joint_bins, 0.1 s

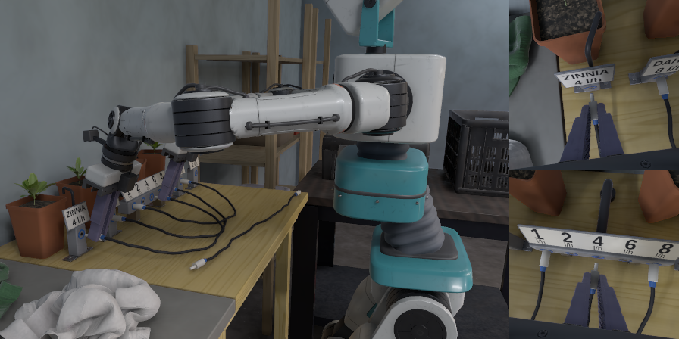R joints 82 15 -87 73 -111 72 -119, 614 -28 58, 34 12 -93, 0 -99 -13, 12. L joints 86 44 -93 84 -106 69 -137, 614 273 59, 34 2 -94, 0 -100 -2, 12. Torso joints 329. Base. Camera 28 1024 413, 29 -93 -23, -95 -30 1

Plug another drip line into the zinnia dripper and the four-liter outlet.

128 127 128 124 129 127 125 0 128 126 128 124 129 128 126 0 128 128 128 128
